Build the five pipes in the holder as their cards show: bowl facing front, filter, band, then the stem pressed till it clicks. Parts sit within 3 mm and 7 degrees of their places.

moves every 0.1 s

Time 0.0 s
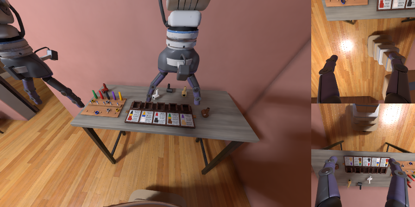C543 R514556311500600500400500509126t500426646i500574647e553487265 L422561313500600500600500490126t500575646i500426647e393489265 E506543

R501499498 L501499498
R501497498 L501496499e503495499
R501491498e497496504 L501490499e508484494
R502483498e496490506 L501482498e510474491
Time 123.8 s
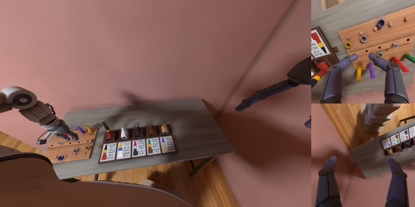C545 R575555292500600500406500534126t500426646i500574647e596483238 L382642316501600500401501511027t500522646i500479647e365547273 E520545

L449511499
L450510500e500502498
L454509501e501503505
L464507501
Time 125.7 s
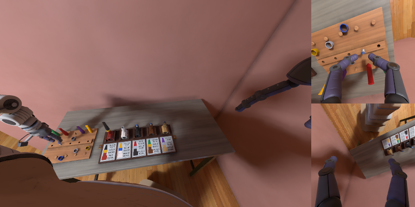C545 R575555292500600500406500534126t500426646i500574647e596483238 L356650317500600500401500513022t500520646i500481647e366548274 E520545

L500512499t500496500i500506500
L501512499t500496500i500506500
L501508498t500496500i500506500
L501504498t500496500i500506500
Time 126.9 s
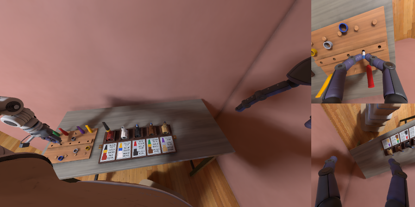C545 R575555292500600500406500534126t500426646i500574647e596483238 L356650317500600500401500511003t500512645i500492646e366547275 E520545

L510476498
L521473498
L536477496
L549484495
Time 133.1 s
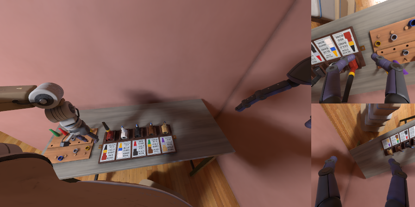C545 R575555292500600500406500534126t500426646i500574647e596483238 L411638312501600499401501511040t500528646i500472647e370546287 E520545

L457522490e486508466
L456522492e490503471
L456521495e493499478
L460519497501501501500e496497487
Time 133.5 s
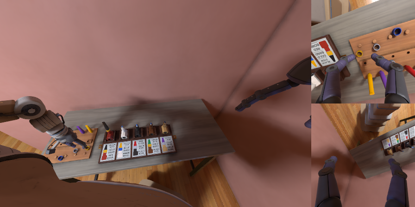C545 R575555292500600500406500534126t500426646i500574647e596483238 L392649309501600499401501511040t500528646i500472647e366548274 E520545

L469514498
L482507499
L492502499
hold
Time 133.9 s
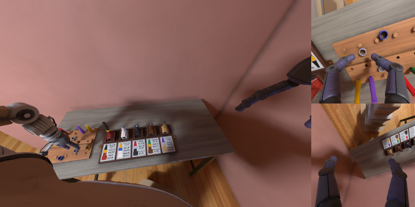C545 R575555292500600500406500534126t500426646i500574647e596483238 L382654309500600499401500512040t500528646i500472647e365548272 E520545

hold
hold
hold
L502504498t500496500i500505500
L502509498
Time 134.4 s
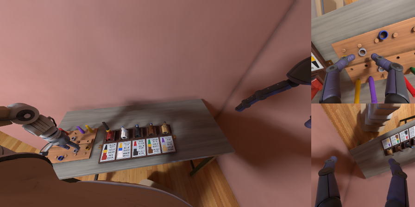C545 R575555292500600500406500534126t500426646i500574647e596483238 L382654308500600500401500512038t500527646i500473647e365548272 E520545

L501512499t500496500i500505500
L501511499t500496500i500505500
L501508498t500496500i500505500e502499511
L501505498t500496500i500505500e502498508
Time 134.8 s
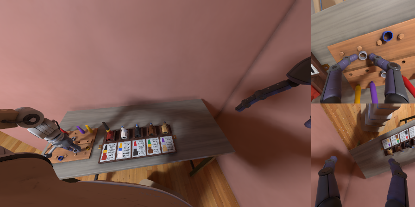C545 R575555292500600500406500534126t500426646i500574647e596483238 L383659308500600499401500512027t500522646i500479647e366548277 E520545

Lt500496500i500505500e501499504
L500499499501499500500t500496500i500505500
Lt500496500i500505500
L500498499500499500500t500498499i500505498
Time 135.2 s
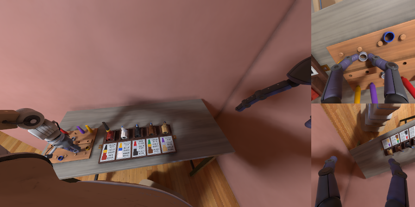C545 R575555292500600500406500534126t500426646i500574647e596483238 L383660308500600500401500511020t500518646i500482647e366547277 E520545

L500495499t500495498i500510496
L501491499t500492497i500514494
L501487499i500512495
L503485499i500510496
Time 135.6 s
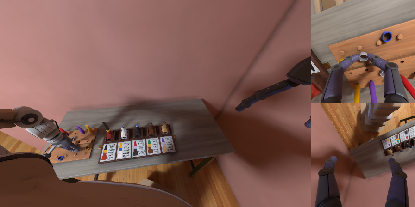C545 R575555292500600500406500534126t500426646i500574647e596483238 L383657308500600500401500511018t500518646i500484646e366547275 E520545

L512482502t500495498i500506498
L524480505t500496499i500505499
L537482509
L546486512t500495499i500507498
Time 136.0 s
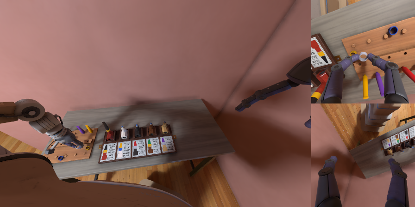C545 R575555292500600500406500534126t500426646i500574647e596483238 L392650311500600500401500511019t500518646i500483647e367546277 E520545

L551487513t500496499i500506498
L552487513
L551487512
L550487512e529499544
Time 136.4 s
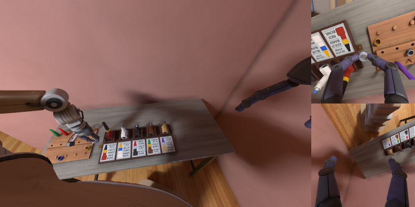C545 R575555292500600500406500534126t500426646i500574647e596483238 L414645317500600500401500511018t500518646i500483647e374548294 E520545

L551486512e536496545
L551486513500500500500
L550488512
L552488513
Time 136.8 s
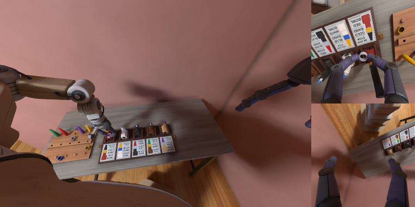C545 R575555292500600500406500534126t500426646i500574647e595483238 L436640323500600500401500511018t500518646i500483647e391546313 E520545

L551490512
L552492512e549491526
L551493512e551488522
L551492513e551491517
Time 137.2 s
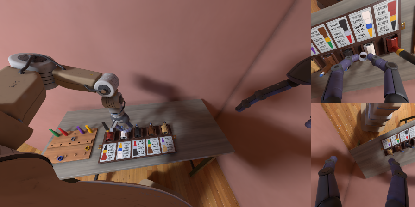C545 R574555292500600500406500534126t500426646i500574647e595483238 L459637329500600500401500511018t500518646i500483647e412543324 E520545

L552492513
L552493513500501499500
L552493512e553494503
Re500501503 L552493513i500507498
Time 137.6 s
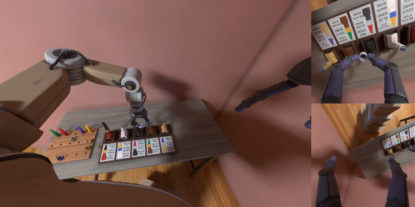C545 R574555291500600500406500534126t500426646i500574647e596483238 L478635335500600499401500512018t500518646i500483647e434541328 E520545

L551494513t500495498i500508497
L551496512t500494498i500509497
L550496513t500493497i500511496
L545499512501500500500t500492497i500512496
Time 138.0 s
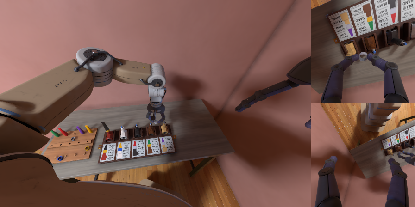C545 R574555291500600500406500534126t500426646i500574647e595483238 L503633342500600499401500512018t500518646i500484647e457542325 E520545

L535500509i500513495
L520502505t500492497
L508502503t500493497i500511496
L501500501t500496499i500507498
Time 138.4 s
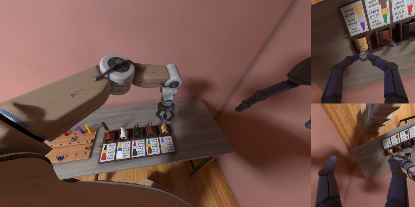C545 R574555291500600500406500534126t500426646i500574647e595483238 L514634345500600499401500512017t500517646i500484646e471544318 E520545

Lt500497499i500505498
hold
L498499498501500500500
hold
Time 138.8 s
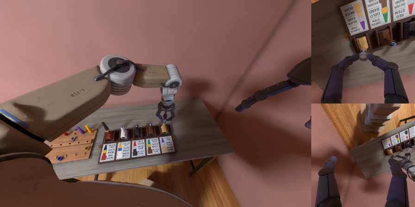C545 R574555291500600500406500534126t500426646i500574647e595483238 L515634345500600500401500512019t500518646i500483646e472544318 E520545

hold
L498498499
hold
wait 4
L497499498
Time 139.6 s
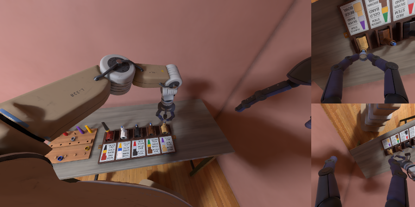C545 R574555291500600500406500534126t500426646i500574647e595483238 L514634345500600500401500512019t500518646i500483646e471544319 E520545

hold
L497499498
hold
hold
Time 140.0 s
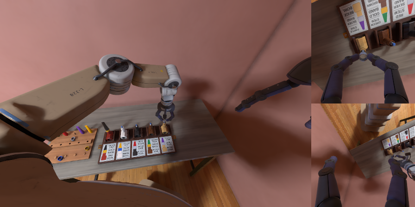C545 R574555291500600500406500534126t500426646i500574647e595483238 L514634345500600500401500512019t500518646i500483646e471544319 E520545

L499504497
L499509497
L499509497
L499507498
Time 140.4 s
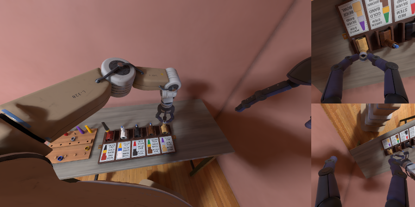C545 R574555291500600500406500534126t500426646i500574647e595483238 L514638345500600500401500512019t500518646i500483646e471546319 E520545

L498507499
L498508499
L499507498
L499505498
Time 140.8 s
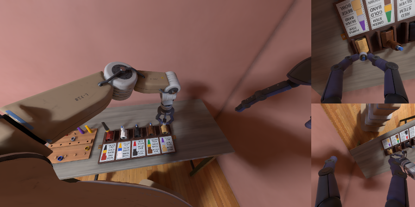C545 R574555291500600500406500534126t500426646i500574647e595483238 L514642345500600500401500512019t500518646i500483646e472549318 E520545

hold
hold
hold
L498499499t500498499i500503499
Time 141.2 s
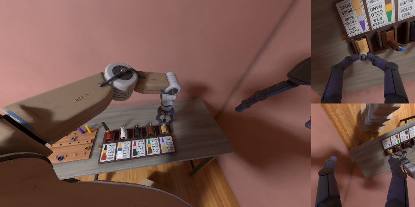C545 R574555291500600500406500534126t500426646i500574647e595483238 L514642345500600500401500512019t500518646i500483646e472550318 E520545

L498499499500499500500t500499500i500501500
Lt500502500i500498500
L498498498500499500500t500504500i500496500
L498497498t500510500i500489500
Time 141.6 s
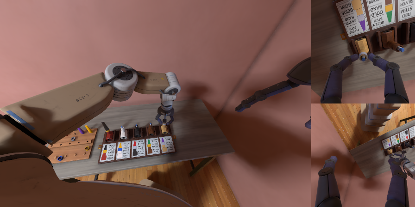C545 R574555291500600500406500534126t500426646i500574647e595483238 L514642345500600500401500511025t500522646i500480647e473550318 E520545

L498496499500499500500
L498490498i500493500
L496483497
L485479495500499500500
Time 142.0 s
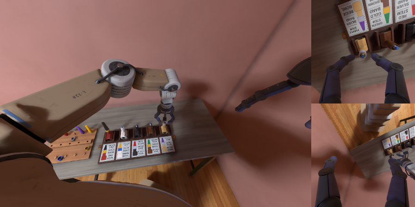C545 R574555291500600500406500534126t500426646i500574647e595483238 L513637344500600500400500510041t500529646i500472647e471547319 E520545

L472477492500498500500e465479516
L459486488500497500500e455480518
L451497485500497500500e451488515
L449502485499497500500
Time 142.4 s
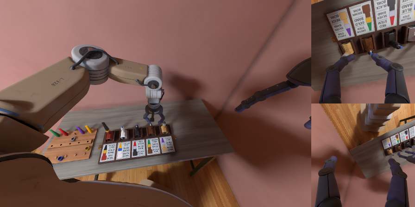C545 R574556291500600500406500534126t500426646i500574647e595483238 L498633340500600501400500506041t500529646i500471647e451540326 E520545

L449503485499497500500
L450505485499497500500
L450505485
L449507485499498501500
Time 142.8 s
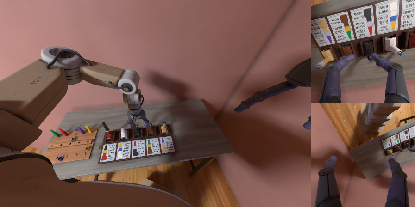C545 R574556291500600500406500534126t500426646i500574647e596484238 L474636333501600501400501502041t500529646i500471647e429541328 E520545

L452509486499497501500
L452510485500497501500
L451510485500497500500
L452510486500497500500
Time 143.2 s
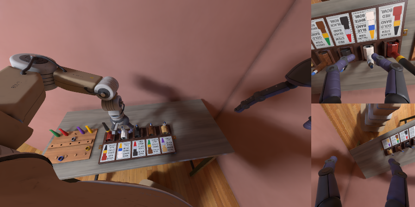C545 R574556292500600500406500534126t500426646i500574647e596484238 L452641327501600500400501497041t500529646i500471647e409544323 E520545

L451511486500497501500
L451511485500497501500
L452510485500498500500
L453509486500498500500
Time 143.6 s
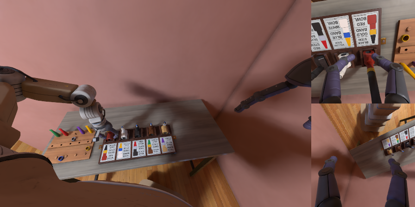C545 R574556292500600500406500534126t500426646i500574647e596484238 L431646321500600500400500493041t500529646i500471647e389547311 E520545

L453510486500497500500
L452510486500497501500
L452510485500497501500
L453509486500497500500
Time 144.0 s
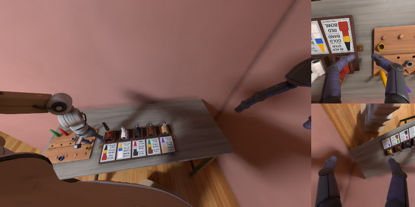C545 R575556292500600500406500534126t500426646i500574647e597484238 L410652316500600500401500488041t500529646i500471647e375549295 E520545

L458508487500497500500
L468506490
L480504493e493503485
L492501497
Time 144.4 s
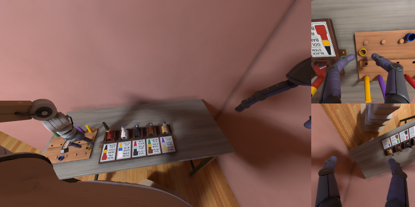C545 R575555292500600500406500534126t500426646i500574647e596483239 L398654312500600500401500486041t500529646i500471647e369547284 E520545

L498499498
hold
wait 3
L501498499
L503498500
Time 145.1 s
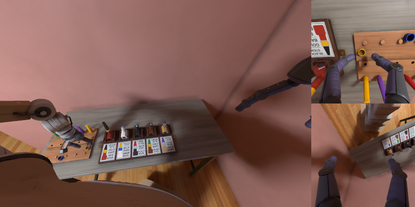C545 R575555292500600500406500534126t500426646i500574647e596483238 L397653312500600500401500486041t500529646i500471647e369548283 E520545

hold
hold
hold
L501504498t500495500i500505500
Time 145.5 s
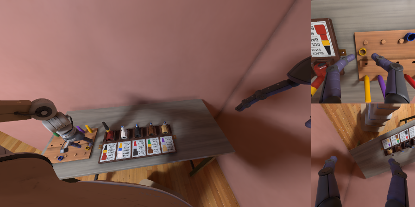C545 R575555292500600500406500534126t500426646i500574647e596483238 L398653313500600500401500487041t500529646i500471647e369548283 E520545

L501509498
L501512498t500495500i500505500
L501512498t500495500i500505500
L501508498t500495500i500505500
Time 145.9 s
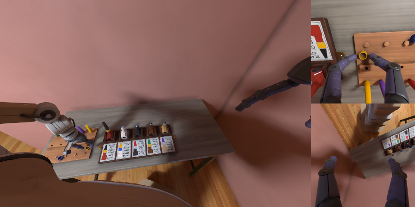C545 R575555292500600500406500534126t500426646i500574647e596483238 L398659312500600500401500486029t500523646i500477647e370549287 E520545

L501504499t500495500i500505500
L501501499500499500500t500495500i500505500
Lt500495500i500505500
Lt500499499i500502499
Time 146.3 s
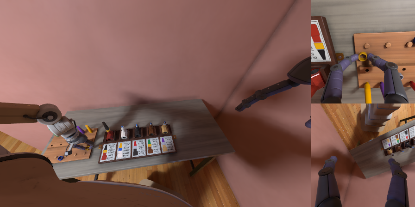C545 R575555292500600500406500534126t500426646i500574647e596483238 L398660312500600500401500486020t500517646i500481647e371550288 E520545

L500498499501499500500t500496498i500507497
L500495499t500493497i500512496
L500491498t500491497i500513495
L501487498i500512496
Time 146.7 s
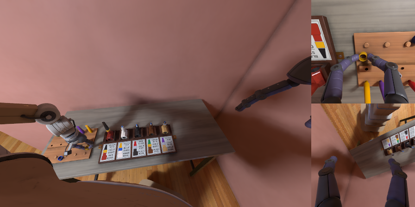C545 R575555292500600500406500534126t500426646i500574647e596483238 L398659312500600500401500485018t500517646i500483646e370549286 E520545

L503485499
L511482502
L522480506
L536481510
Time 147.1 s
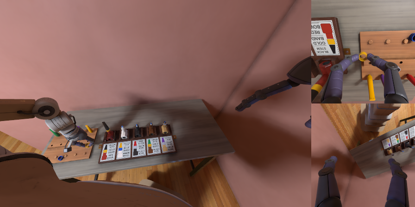C545 R575555292500600500406500534126t500426646i500574647e596483238 L402653313500600501401500485017t500517646i500483646e370548286 E520545

L545484513
L549485514
L549485513
L549485513e537495541
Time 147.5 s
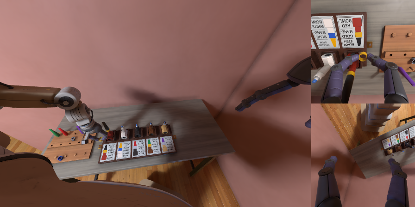C545 R575555292500600500406500534126t500426646i500574647e596483238 L423645320500600501401500485017t500517646i500483646e381549303 E520545

L549485513e541492539
L549485514e545491536
L550485514
L548486514
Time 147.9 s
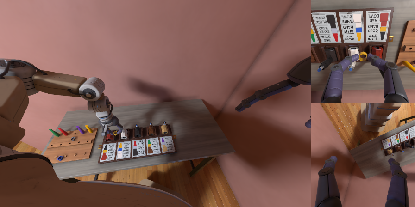C545 R575555292500600500406500534126t500426646i500574647e595483238 L445639327500600500401500485017t500517646i500483646e399545318 E520545

L549486514500501499500
L550487514
L550488514e551491515
Re499500502 L549491513e551491511
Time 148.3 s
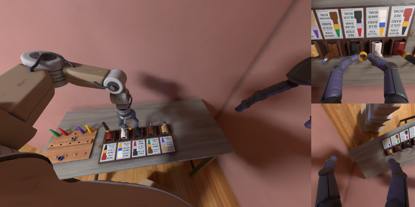C545 R574555292500600500406500534126t500426646i500574647e596483238 L463635333500600500401500486017t500517646i500483646e419542326 E520545

L550494513e553491506
L548496513e552494502
L545496514e548496499
L534500510
